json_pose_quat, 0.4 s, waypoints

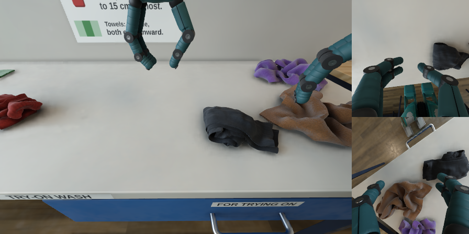R 349 -248 943, 0 0 -100, 49 87 -1, 111, tips 0 -64 146, 12 64 146, -12 63 147. L 473 27 959, 0 -2 -100, -19 -98 2, 30, tips 0 24 145, 12 -23 146, -12 -23 146. Base. Head 0 40. Camera 193 0 1049, 77 0 -64, 0 -100 0
{"right": {"position": [0.349, -0.248, 0.943], "rotation": [0.001, -0.254, -0.967, 0.002], "gripper": 0.111, "thumb": [0.000, -0.064, 0.146], "index": [0.012, 0.064, 0.146], "middle": [-0.012, 0.063, 0.147]}, "left": {"position": [0.473, 0.027, 0.959], "rotation": [0.011, 0.995, -0.095, 0.001], "gripper": 0.030, "thumb": [0.000, 0.024, 0.145], "index": [0.012, -0.023, 0.146], "middle": [-0.012, -0.023, 0.146]}, "base": [0.000, 0.000, 0.000], "head": [-0.001, 0.700]}

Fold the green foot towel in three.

{"right": {"rotation": [0.001, -0.250, -0.968, 0.002], "gripper": 0.110, "index": [0.012, 0.063, 0.147]}, "left": {"position": [0.474, 0.036, 0.960], "rotation": [-0.004, 0.996, -0.086, 0.003], "thumb": [0.000, 0.024, 0.146], "index": [0.012, -0.022, 0.147], "middle": [-0.012, -0.023, 0.147]}, "base": [0.000, -0.001, 0.000]}
